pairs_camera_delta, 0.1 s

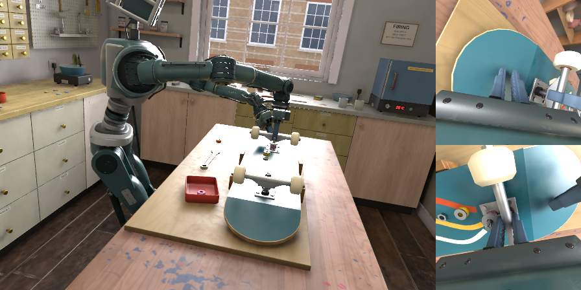R 233 -34 1332, -11 94 32, 21 -30 93, 15. L 253 -23 1445, 40 89 -23, 3 -27 -96, 12. Base. Camera 492, 10 -94 -32

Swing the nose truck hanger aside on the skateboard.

R: position x=+1 y=-14 z=-5 grip=-15 | L: position x=+0 y=+3 z=+1 rotation rx=+0.1 ry=-0.1 rz=+0.1 grip=+1 | base forward=+0 left=+0 turn_left=+0.0
